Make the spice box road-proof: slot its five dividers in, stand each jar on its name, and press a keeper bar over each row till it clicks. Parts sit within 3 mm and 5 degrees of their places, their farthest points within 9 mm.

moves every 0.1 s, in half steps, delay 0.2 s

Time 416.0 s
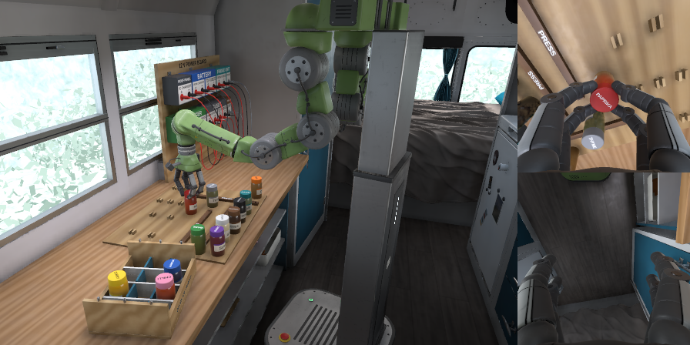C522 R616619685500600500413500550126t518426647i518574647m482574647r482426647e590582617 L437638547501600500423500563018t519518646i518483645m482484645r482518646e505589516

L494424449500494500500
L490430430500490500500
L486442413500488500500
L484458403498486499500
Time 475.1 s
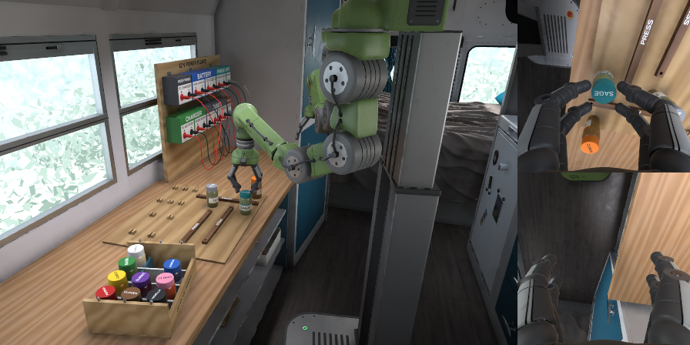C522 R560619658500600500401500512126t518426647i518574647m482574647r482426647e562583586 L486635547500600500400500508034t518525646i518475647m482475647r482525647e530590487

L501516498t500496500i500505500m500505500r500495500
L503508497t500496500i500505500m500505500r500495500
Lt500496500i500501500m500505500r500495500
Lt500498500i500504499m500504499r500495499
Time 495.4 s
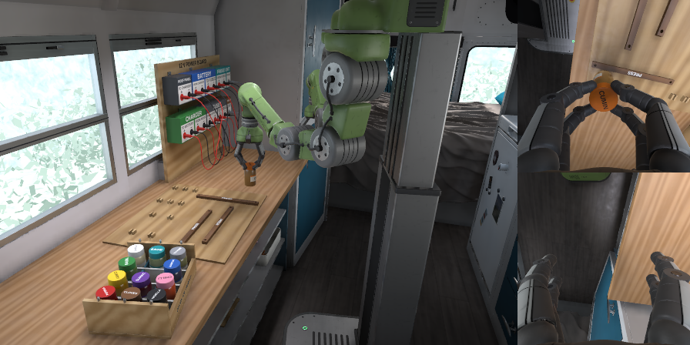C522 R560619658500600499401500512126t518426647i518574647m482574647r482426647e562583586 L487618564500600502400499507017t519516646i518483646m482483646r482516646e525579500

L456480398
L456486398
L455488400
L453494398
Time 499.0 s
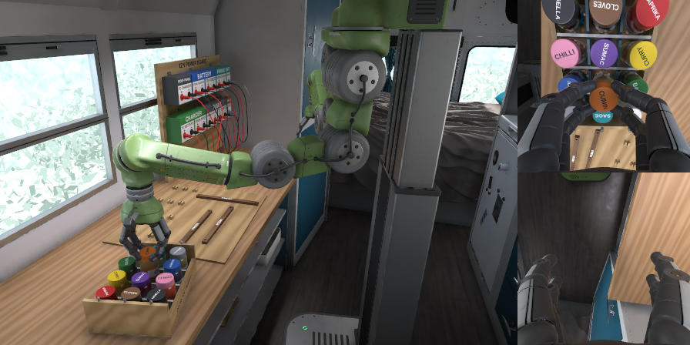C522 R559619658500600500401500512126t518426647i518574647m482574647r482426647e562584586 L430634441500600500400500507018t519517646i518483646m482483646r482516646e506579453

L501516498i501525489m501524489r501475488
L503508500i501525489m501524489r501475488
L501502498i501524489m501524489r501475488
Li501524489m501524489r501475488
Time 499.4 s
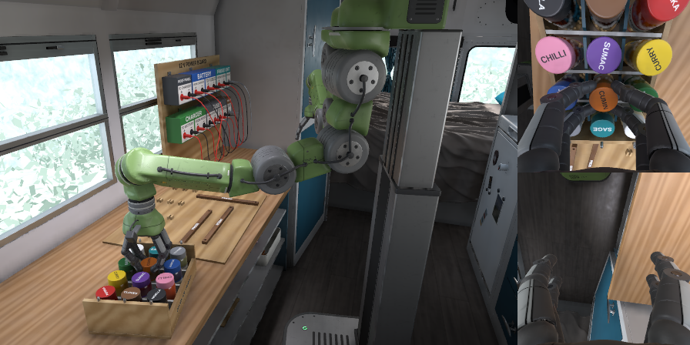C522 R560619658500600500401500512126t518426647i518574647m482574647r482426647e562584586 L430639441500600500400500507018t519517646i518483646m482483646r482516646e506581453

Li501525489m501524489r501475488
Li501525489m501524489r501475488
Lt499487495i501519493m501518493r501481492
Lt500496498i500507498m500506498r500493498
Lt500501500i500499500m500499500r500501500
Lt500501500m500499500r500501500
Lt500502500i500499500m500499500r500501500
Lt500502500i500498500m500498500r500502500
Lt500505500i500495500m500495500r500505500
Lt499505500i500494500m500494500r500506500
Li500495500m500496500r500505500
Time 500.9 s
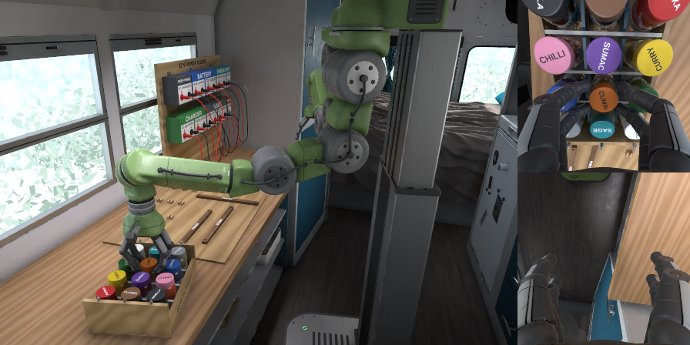C522 R560619658500600500401500512126t518426647i518574647m482574647r482426647e562584586 L430639441500600500400500507034t518525646i518475646m482475646r482525646e506581453

L506460521
L512460545500502500500
L516466570500504500500
L519478591501506498500
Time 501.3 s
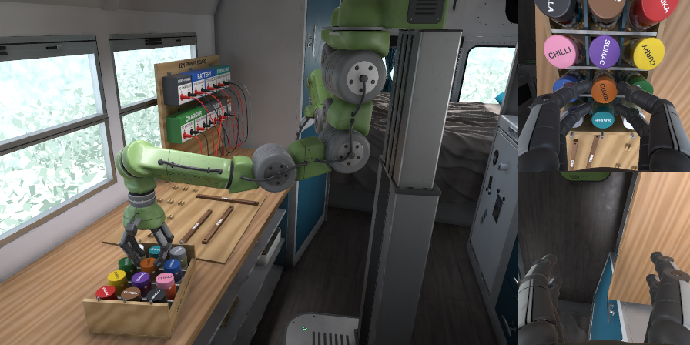C522 R559619658500600500401500512126t518426647i518574647m482574647r482426647e562584586 L430632445499600500400499508033t518525646i518475646m482475646r482525646e507579455

L521488601501508498500
L522494602501508498500
L521496601501508498500
L521498601500508500500
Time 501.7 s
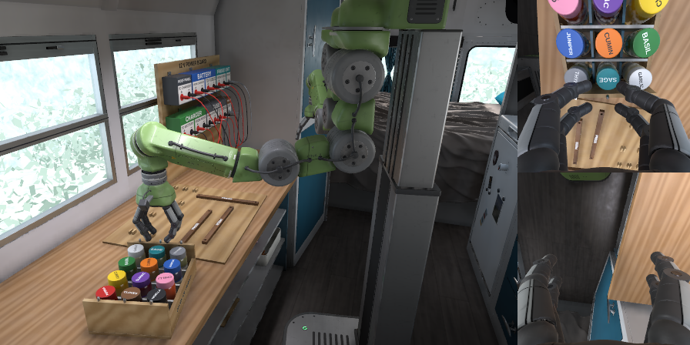C522 R560619658500600500401500512126t518426647i518574647m482574647r482426647e562584586 L434628465500600500401500513033t518525646i518476646m482475646r482525646e511579462

L521502601500508500500
L522506599503506500500
L521514598503506500500
L521522598503508500500
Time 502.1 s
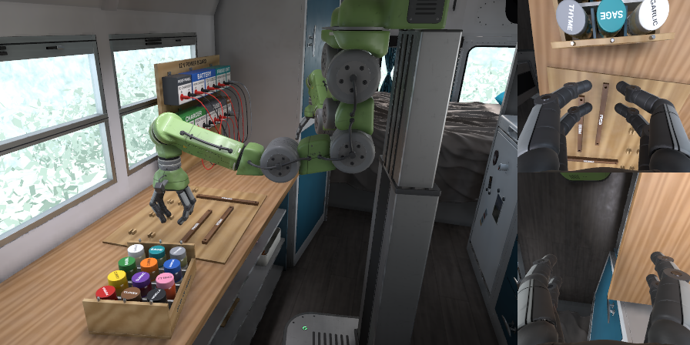C522 R560619658500600500401500512126t518426647i518574647m482574647r482426647e562584586 L439628487500600499402500518033t518525646i518476646m482475646r482525646e512580470

L520534592500508500500
L518546582502508501500
L514564566503506500500
L512572547503504500500
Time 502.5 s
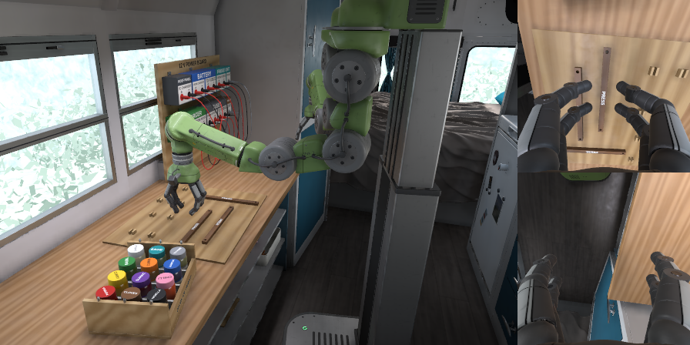C522 R560619658500600500401500512126t518426647i518574647m482574647r482426647e562584586 L443635509500600499403500524033t518525646i518476646m482475646r482525646e512583478

L506564524502504501500
L502550507
L501528498
L503508497
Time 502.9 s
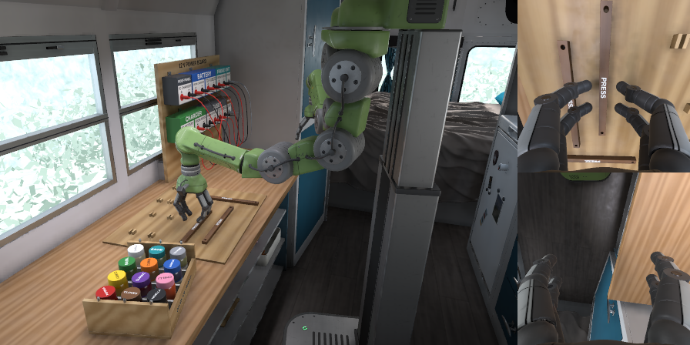C522 R559619658500600500401500512126t518426647i518574647m482574647r482426647e562584586 L445649518500600499404501527033t518525646i518476646m482475646r482525646e512587480

hold
hold
L501508498t500498500i500502500m500502500r500498500e500518500
L503518500t500496500i500504500m500504500r500496500e501520498
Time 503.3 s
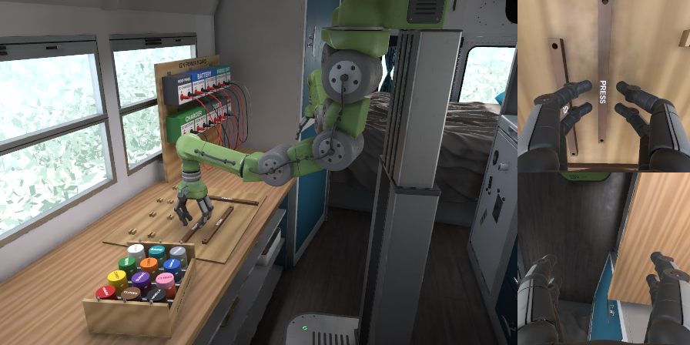C522 R560619658500600500401500512126t518426647i518574647m482574647r482426647e562584586 L445651518500600500404500527033t518525646i518476646m482475646r482525646e512588480

L504520498e501510498
L501512498t500496500i500504500m500504500r500496500
L503508497t500496500i500504500m500504500r500496500
L501502498t500496500i500504500r500496500
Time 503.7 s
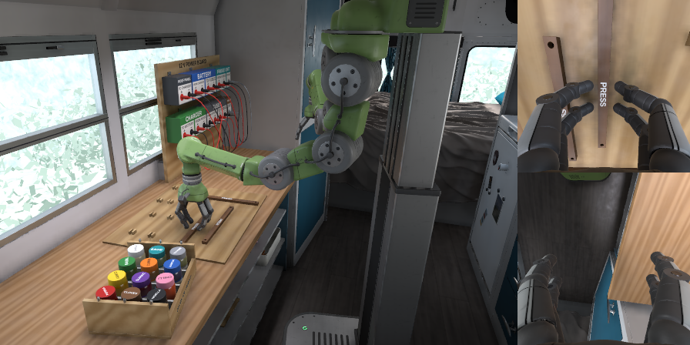C522 R559619658500600500401500512126t518426647i518574647m482574647r482426647e562584586 L445655518500600500404500527026t518521646i518479646m482479646r482522646e512591480

Lt500496500i500504500m500504500r500496500
Lt500496500i500504500m500504500r500496500
Lt500496500i500504500r500496500
Lt500496500i500504500m500504500r500496500
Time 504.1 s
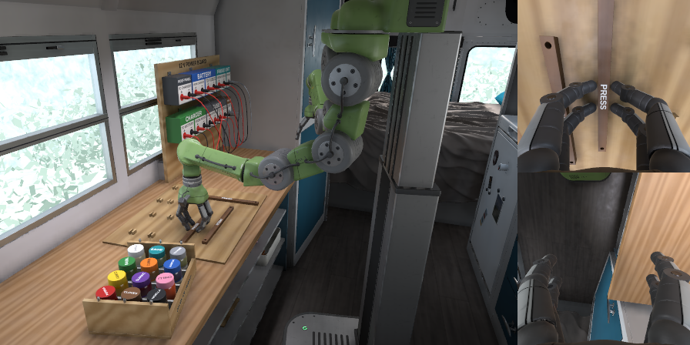C522 R560619658500600500401500512126t518426647i518574647m482574647r482426647e562584586 L445656518500600500404500527017t518516646i518483646m482483646r482517646e512591480

Lt500501500i500499500m500504500r500496500
Lt500499500i500502500m500501500r500499500
Lt500495498i500508497m500506497r500493497
Lt500490496i500514494m500513494r500487494
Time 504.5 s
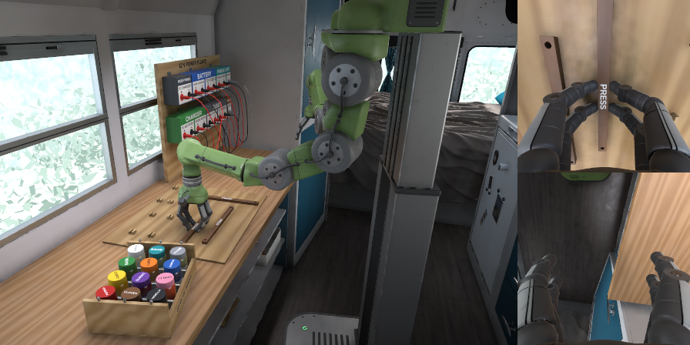C522 R560619658500600500401500512126t518426647i518574647m482574647r482426647e562584586 L445655518500600500404500527015t518515647i518484647m482485647r482515647e512591480

Lt500488495i500517493m500516493r500484493
L501494498
L501474496
L501450493i500515494
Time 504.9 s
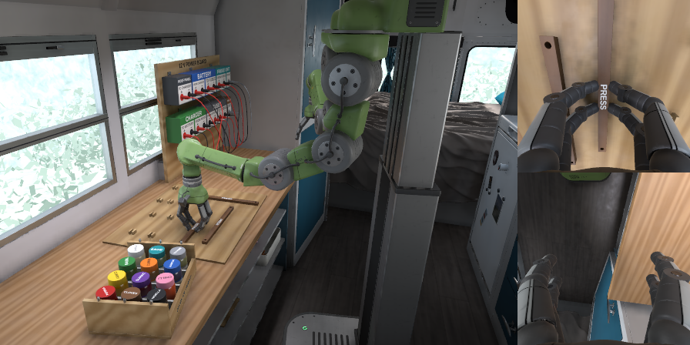C522 R559619658500600500401500512126t518426647i518574647m482574647r482426647e562584586 L445655518500600500404500527011t518513646i518486646m482486646r482513646e512591480

L499428480500498500500
L496416465
L491418444500496500500
L488430426500494500500
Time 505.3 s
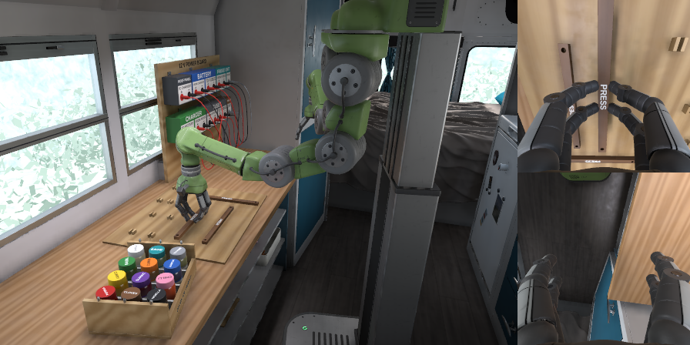C522 R560619658500600499401500512126t518426647i518574647m482574647r482426647e562584586 L444641514499600500403499526011t518513646i518486646m482486646r482513646e513587478

L485446410501492498500
L484460403500492497500
L482474396498492499500
L481484394497492500500
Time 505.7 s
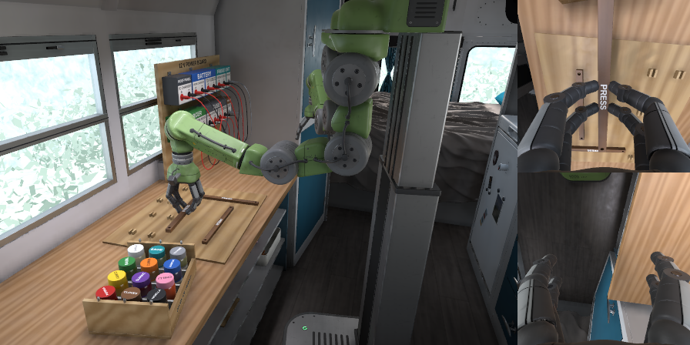C522 R560619658500600499401500512126t518426647i518574647m482574647r482426647e562584586 L441629496500600501402499521011t518513646i518486646m482486646r482513646e513583472

L483490395498494499500
L481494394500494500500
L481500394499492502500
L483502395497492500500
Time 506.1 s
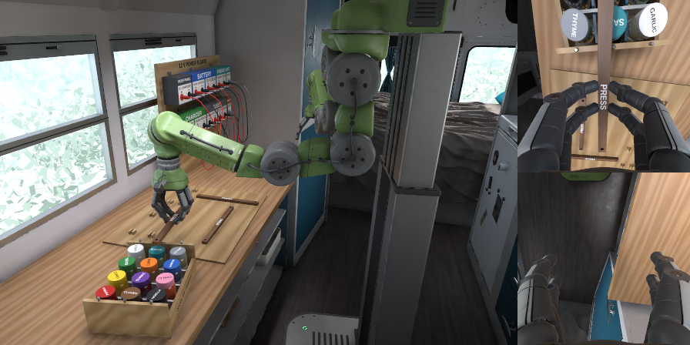C522 R560619658500600499401500512126t518426647i518574647m482574647r482426647e562584586 L437626474500600501401500516011t518513646i518486646m482486646r482513646e512581464

L483502395498494499500
L482504396500494500500
L482504399499494502500
L485508407499494502500
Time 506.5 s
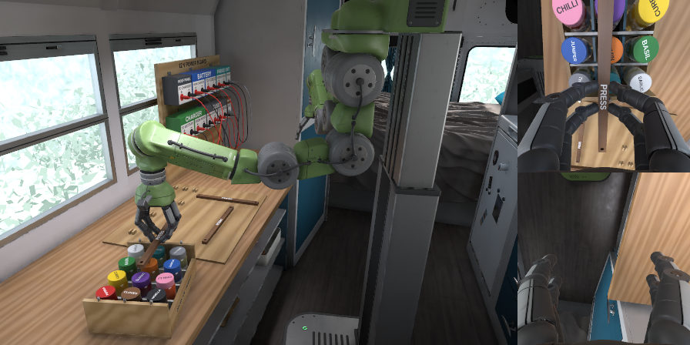C522 R560619658500600499401500512126t518426647i518574647m482574647r482426647e562584586 L433627451500600501401500511011t518513646i518486646m482486646r482513646e508580456

L488510429499496502500
L492514451
L497508476
hold
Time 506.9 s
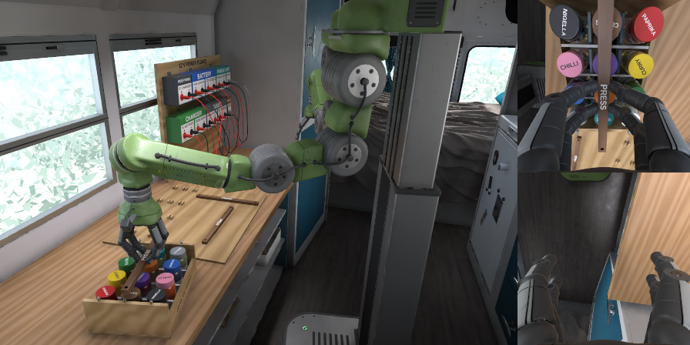C522 R559619658500600500401500512126t518426647i518574647m482574647r482426647e562584586 L429630435500600501400500508011t518513646i518486646m482486646r482513646e504579450

hold
L503498500
hold
hold
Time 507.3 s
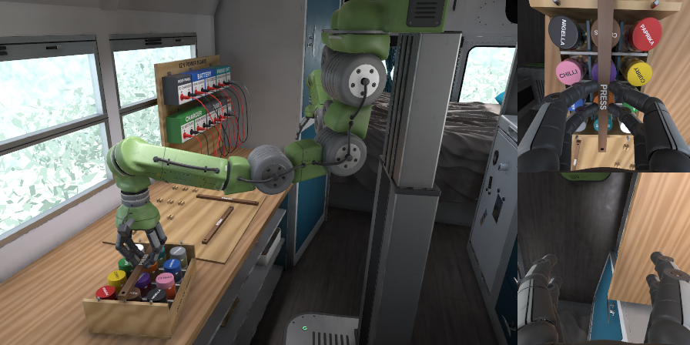C522 R560619658500600500401500512126t518426647i518574647m482574647r482426647e562584586 L430630434500600500400500508011t518513646i518486646m482486646r482513646e504579450

L500502500
L500506500499500502500e500498503
L502506501e502498501
L503506500
L503508500m500514495
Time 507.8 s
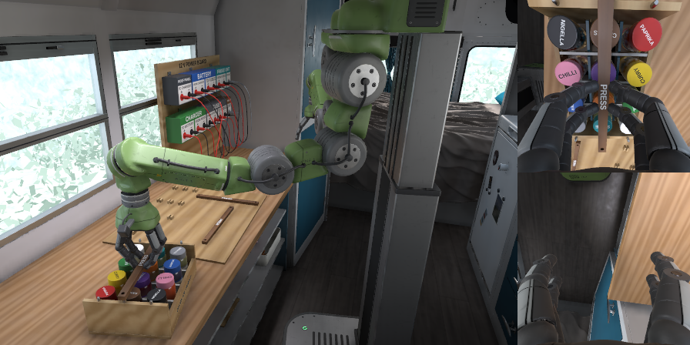C522 R559619658500600500401500512126t518426647i518574647m482574647r482426647e562584586 L429631434499600500400499508011t518513646i518486646m482486646r482513646e505579450

L501508498
L501510498
L501510498
hold
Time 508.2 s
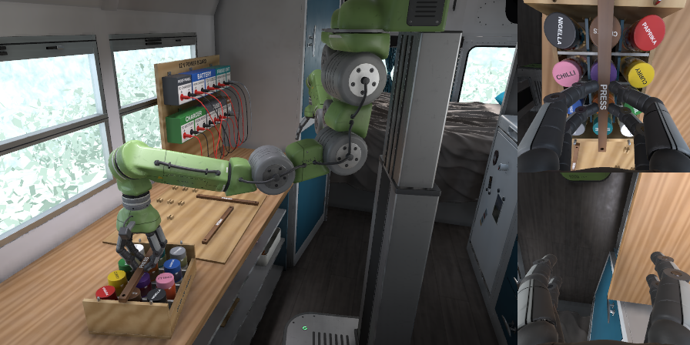C522 R560619658500600500401500512126t518426647i518574647m482574647r482426647e562584586 L429633434499600500400499508011t518513646i518486646m482486646r482513646e505580450

hold
hold
L501506498t500481490i500527486m500526487r500475487
L501514498t500471483i500540474m500539475r500461475
L503522497t500469480i500543469m500542471r500459471
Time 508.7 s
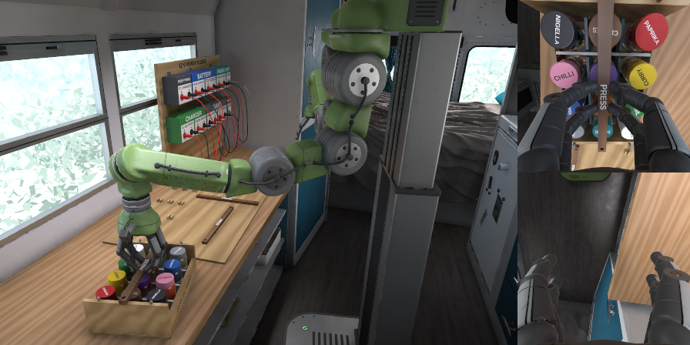C522 R560619658500600500401500512126t518426647i518574647m482574647r482426647e562584586 L429634434499600500400499508010t518512646i518486646m482486646r482513646e505581450

L503528497
L503528497i500543470r500460472
L503526497m500542471r500459471
L503516497t501470482
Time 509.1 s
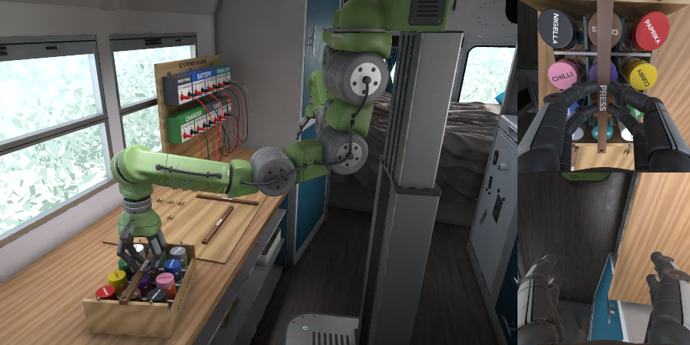C522 R560619658500600499401500512126t518426647i518574647m482574647r482426647e562584586 L429635434498600499400498508009t518511645i518487645m482487645r482511645e505581450

L503506497
L503500497
L503496497
hold
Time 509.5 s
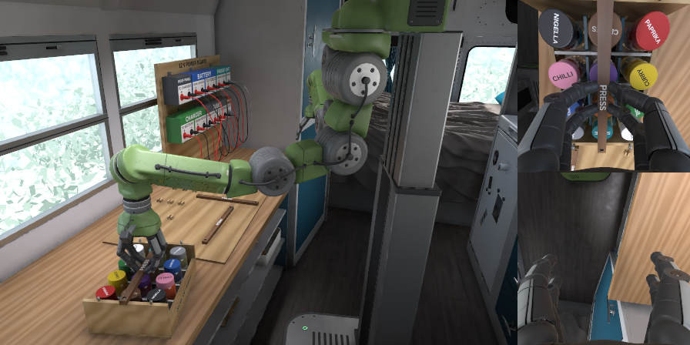C522 R559619658500600500401500512126t518426647i518574647m482574647r482426647e562584586 L429635434499600500400499508009t518511645i518487645m482487645r482511645e505581450

hold
Lt500477487i500534480m500533480r500467480
Lt500492496i500513495m500513495r500487495
Lt500501500i500500501m500500501r500500501
Lt500501500i500499500m500499500r500501500
Lt500501500i500499500m500499500r500501500
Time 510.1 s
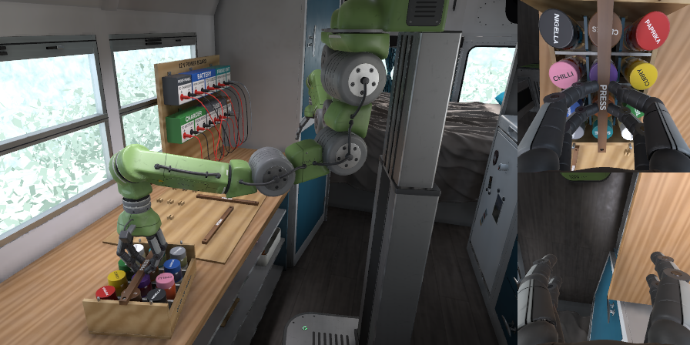C522 R560619658500600500401500512126t518426647i518574647m482574647r482426647e562584586 L429635434499600500400499508011t518513645i518486646m482486645r482513646e505581450

Lt500501500i500498499m500498499r500501499
Lt500505500i500495500m500495500r500506500
Lt500510500i500491500m500491500r500510500
Li500493501m500493501
Lt500505501
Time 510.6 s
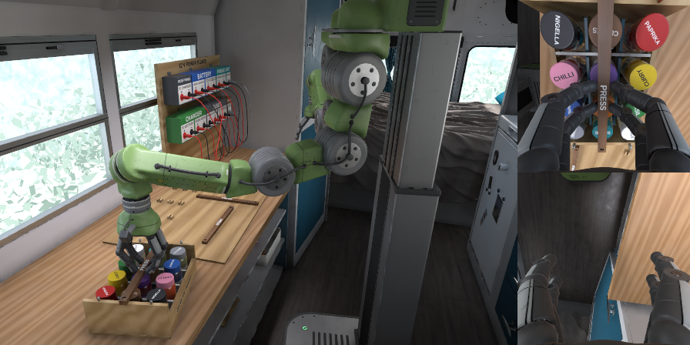C522 R559619658500600500401500512126t518426647i518574647m482574647r482426647e562584586 L429634434499600500400499508020t518517646i518482646m482482646r482517646e505581450

L503496503
L508480518
L515464537
L527468566498502499500
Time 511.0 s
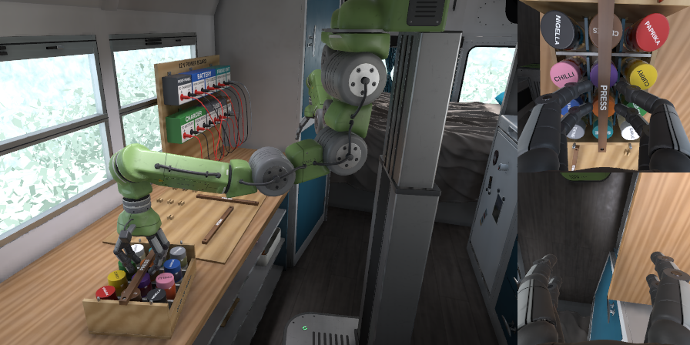C522 R559619658500600500401500512126t518426647i518574647m482574647r482426647e562584586 L430634435499600500400499508032t518524647i518476647m482476646r482525646e506580451

L539482592500506497500
L542492603501506498500
L541496605501506498500m500499500
L540498604501508498500
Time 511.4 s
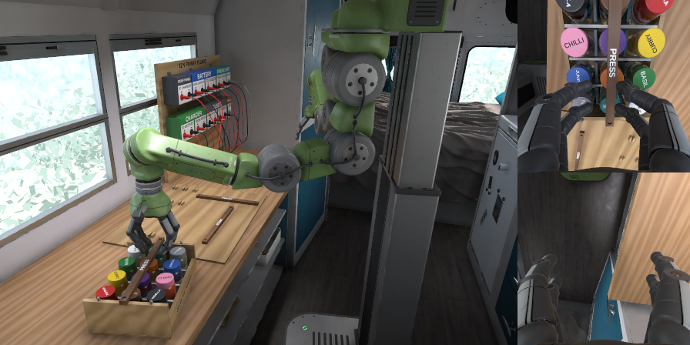C522 R560619658500600500401500512126t518426647i518574647m482574647r482426647e562584586 L436628451499600499401499510032t518524647i518476647m482476646r482525646e513581458

L541500602501508498500
L541502602501506498500
L541504602503506500500
L541506602503506500500
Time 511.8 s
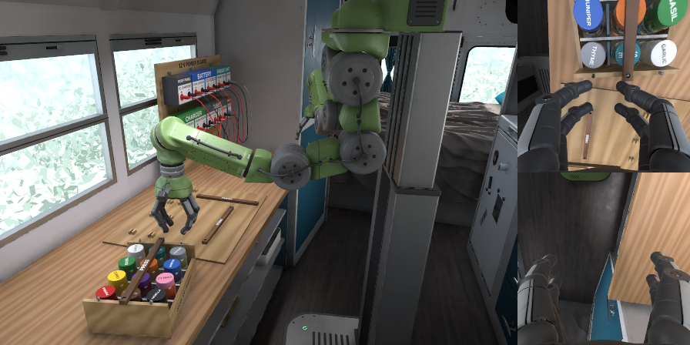C522 R560619658500600500401500512126t518426647i518574647m482574647r482426647e562584586 L445628474500600499401500515032t518524647i518476647m482475647r482525646e520583465

L541510602501508498500
L539516601501508498500
L541522599503506500500
L539530595503506500500
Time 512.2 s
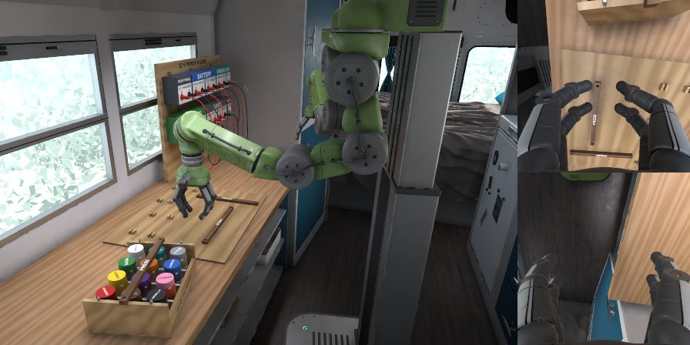C522 R560619658500600500401500512126t518426647i518574647m482574647r482426647e562584586 L453630497500600499402500521032t518524647i518476647m482475647r482525646e523586471

L537542591503506500500
L532558579503506500500
L525570559503506500500
L515566534
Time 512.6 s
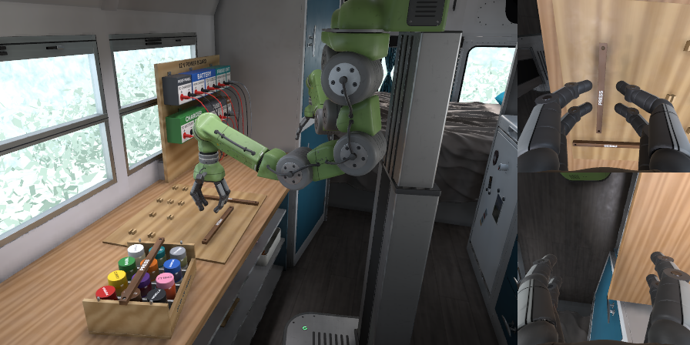C522 R560619658500600500401500512126t518426647i518574647m482574647r482426647e562584586 L461638518500600499403500525032t518524647i518476647m482475647r482525646e524591477

L505552512
L502530501
hold
hold
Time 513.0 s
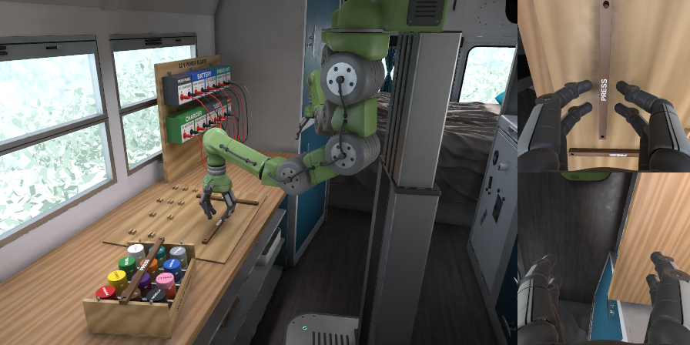C522 R559619658500600500401500512126t518426647i518574647m482574647r482426647e562584586 L464651525500600500404500527032t518524647i518476647m482475647r482525646e525595478

hold
L503508497t500495500i500505500m500505500r500496500
L503518497499500502500
L501520498t500495500i500505500m500505500
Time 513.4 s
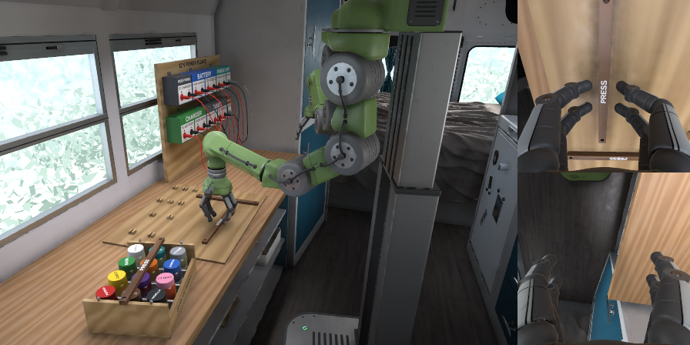C522 R560619658500600500401500512126t518426647i518574647m482574647r482426647e562584586 L464651525500600501404500527032t518524647i518476647m482475647r482525646e525595478

L500516497t500495500i500505500m500505500r500496500
Lt500495500i500505500m500505500r500496500
L501500498t500495500i500505500m500505500r500496500
Lt500495500i500505500m500505500r500496500
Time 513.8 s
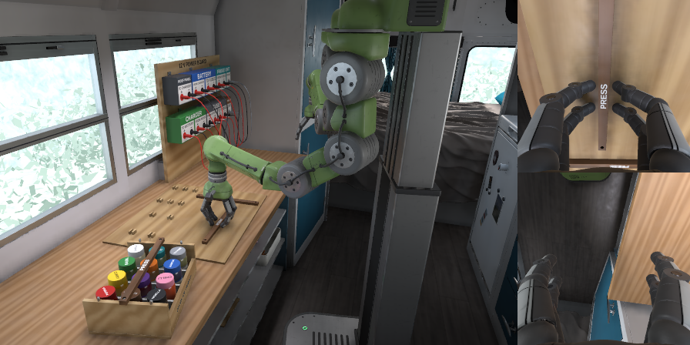C522 R560619658500600500401500512126t518426647i518574647m482574647r482426647e562584586 L464656525500600500404500527019t518517647i518482647m482481647r482520646e525596478

Lt500499500i500506500m500505500r500496501
L501500498i500501500m500501500r500496501
Lr500495500
Lt500495498i500506497m500505498r500496498
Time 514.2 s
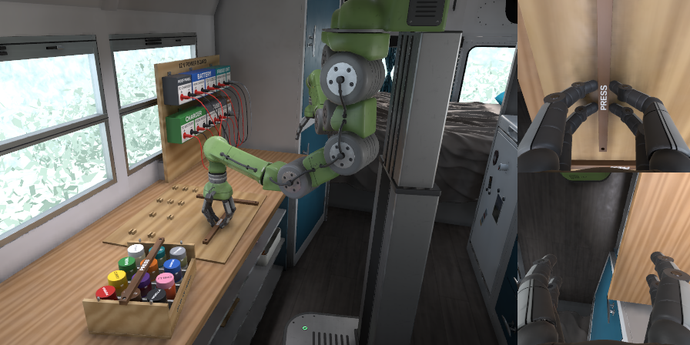C522 R560619658500600500401500512126t518426647i518574647m482574647r482426647e562584586 L464655525500600500404500527014t518515647i518485648m482486647r482516647e525596478

Lt500490496i500513495m500512495r500491495
Lt500487495i500519492m500518492r500485493
Lt500487495i500519492m500518492r500485493
Lm500517493r500485494
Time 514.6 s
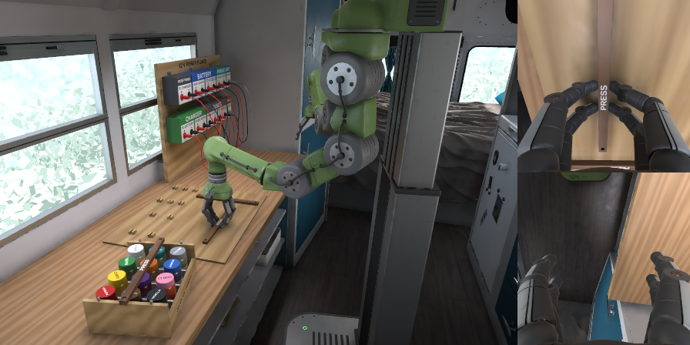C522 R559619658500600500401500512126t518426647i518574647m482574647r482426647e562584586 L464656525500600500404500527011t518513646i518486647m482486646r482514646e525596478

L501494498
L500474497
L497452492
L490432475500498500500
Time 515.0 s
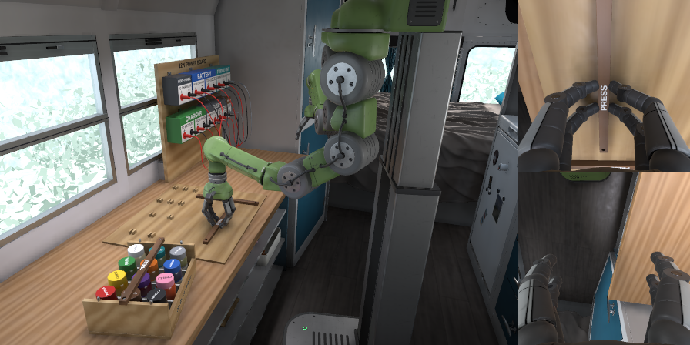C522 R560619658500600500401500512126t518426647i518574647m482574647r482426647e562584586 L464655525500600500404500527011t518513647i518486647m482487646r482514646e525595478

L480420456
L467428437500496500500
L459442422498494499500
L456456414498494499500
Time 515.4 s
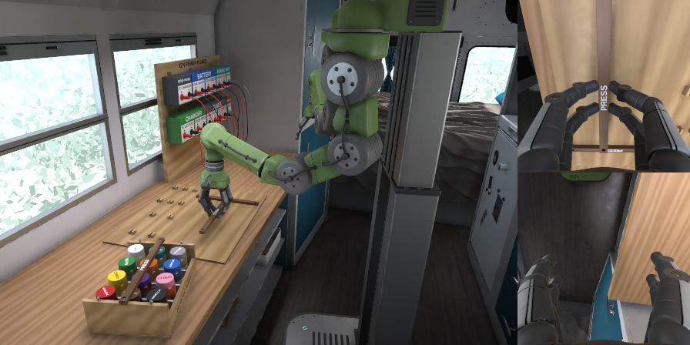C522 R560619658500600499401500512126t518426647i518574647m482574647r482426647e562584586 L461640518499600500403499526011t518513647i518486647m482487646r482514646e524590476

L451466410500494500500
L451474407500494500500
L453480405498494499500
L451486404497494500500
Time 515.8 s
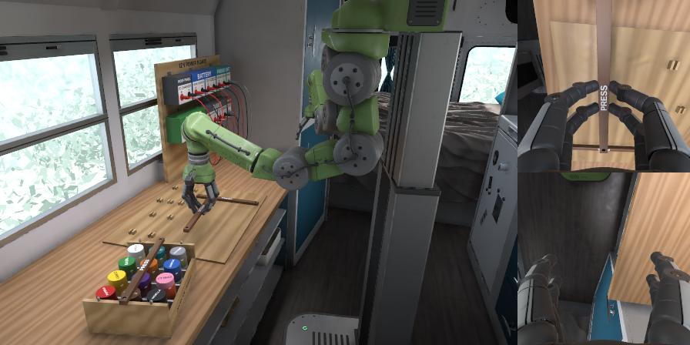C522 R559619658500600499401500512126t518426647i518574647m482574647r482426647e562584586 L450631500500600501402499521011t518513647i518486647m482487646r482514646e519586471

L448490404499494502500
L451494404499492502500
L451496404499492502500
L450498406500494500500
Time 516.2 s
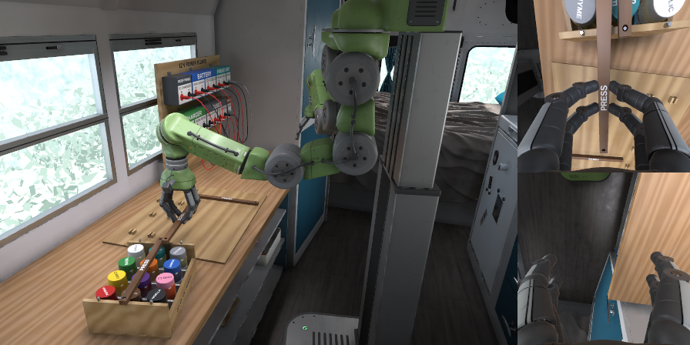C522 R560619658500600499401500512126t518426647i518574647m482574647r482426647e562584586 L439628479500600500401500517011t518513647i518486647m482487646r482514646e512583465

L450498406499494502500
L453500405499494502500
L453500405499494502500
L453500408499494502500
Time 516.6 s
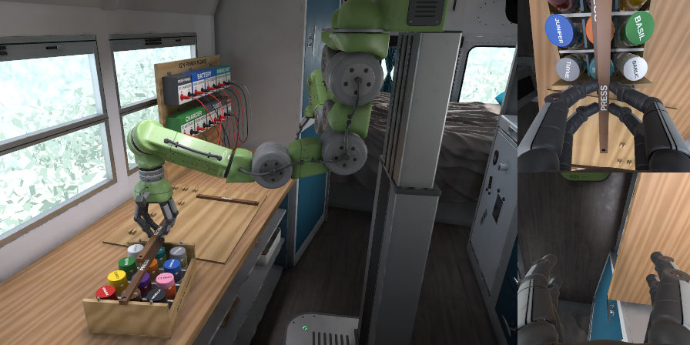C522 R559619658500600500401500512126t518426647i518574647m482574647r482426647e562584586 L428628459500600500401500512010t518513647i518486647m482487646r482514646e502579458

L455502415499496502500
L466504433500496503500
L477506453
L489504477
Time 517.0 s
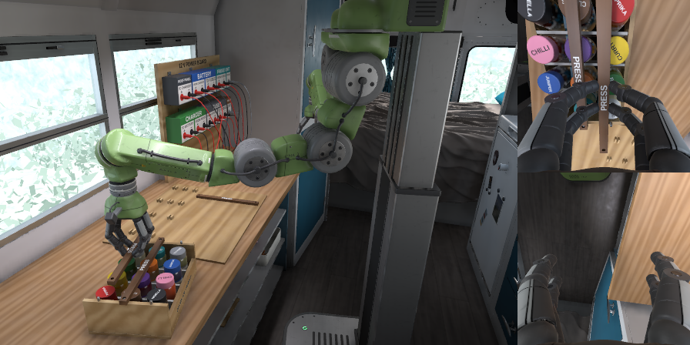C522 R559619658500600500401500512126t518426647i518574647m482574647r482426647e562584586 L418629439501600500400501508010t518513647i518486647m482487646r482514646e492575450

hold
hold
hold
hold
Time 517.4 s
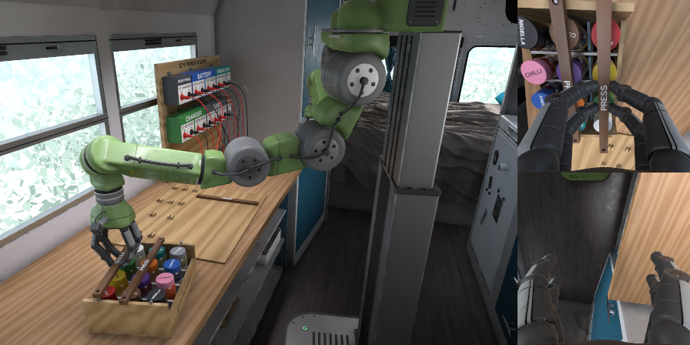C522 R560619658500600500401500512126t518426647i518574647m482574647r482426647e562584586 L415630435500600500400500507010t518513647i518486647m482487646r482514646e491574449

hold
hold
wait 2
L503504500497504500500
L503508500497506500500
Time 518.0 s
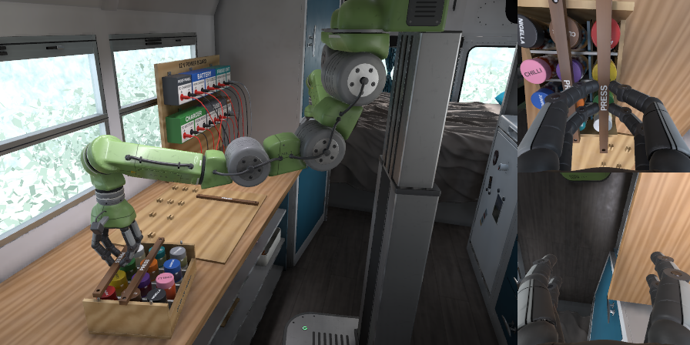C522 R559619658500600500401500512126t518426647i518574647m482574647r482426647e562584586 L415630435500600500400500507010t518513647i518486647m482487646r482514646e491574449

L501508498
L501508498
L503508497
L503506500
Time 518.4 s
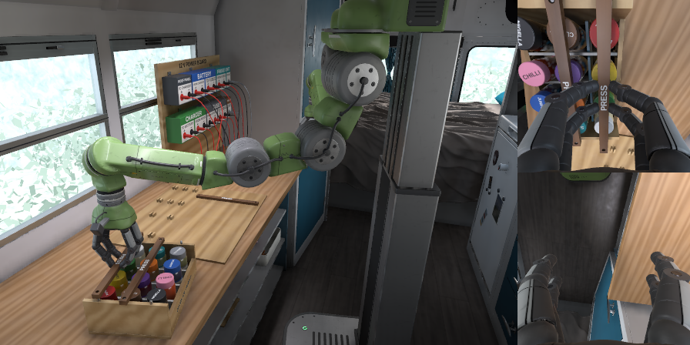C522 R560619658500600500401500512126t518426647i518574647m482574647r482426647e562584586 L415632435500600499400500510010t518513647i518486647m482487646r482514646e491575449

L503508500
L501508498
L501504498
hold
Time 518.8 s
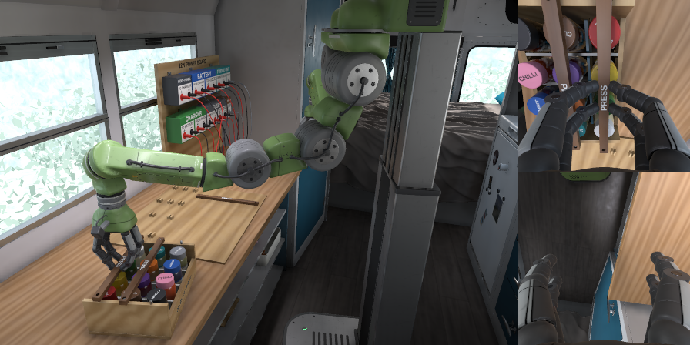C522 R560619658500600500401500512126t518426647i518574647m482574647r482426647e562584586 L415634435500600499400500510010t518513647i518486647m482487646r482514646e491576449

hold
L501506498t500484493i500522490m500521491r500480491
L501514498t500474486i500536479m500534480r500466480
L503520500t500468479i500545468m500543469r500458470
